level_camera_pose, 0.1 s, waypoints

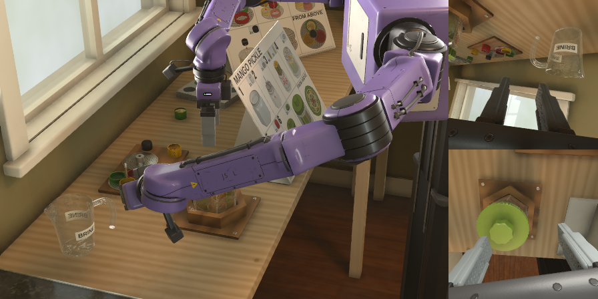R -49 750 1456, -1 100 0, 7 0 100, 94. L -191 767 1224, -36 53 77, -90 1 -43, 38. Base. Camera 944, -1 48 88, 100 3 0
R488688614499600500507500600094 L452692556464553577410501457038 B500500500

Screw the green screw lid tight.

R488684630499600500473500596094
